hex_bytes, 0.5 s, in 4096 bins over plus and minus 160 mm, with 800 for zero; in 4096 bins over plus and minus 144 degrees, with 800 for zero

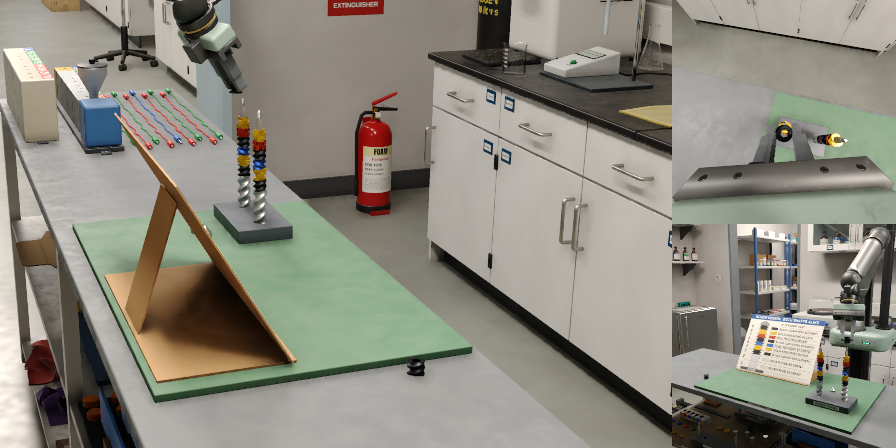R -176 387 1949, 41 84 34, 64 0 -77, 22. Base. Camera 661, 0 32 95, 100 -1 0

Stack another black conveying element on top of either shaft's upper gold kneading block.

7FC7FE930800800800FFF800800800
